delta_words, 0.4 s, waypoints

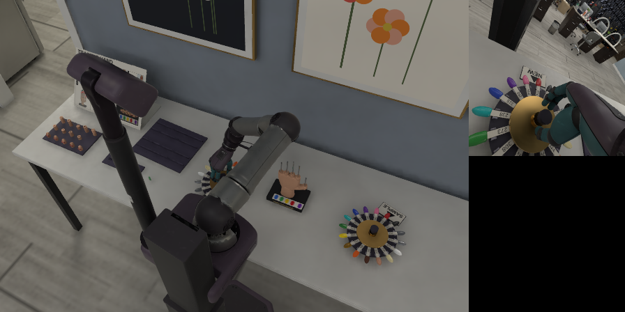R -105 1407 1037, 0 100 1, -72 0 -69, 40, tips 15 19 125, 24 74 125, 6 74 125, -10 40 66, -22 39 59. Base. Camera 1501, -3 78 63, 100 4 0

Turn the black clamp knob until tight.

R left 1 up 1 away 2 tipnear 1 ccw 22t500500500i500500500m500500500r500500500l500500500 B500500500
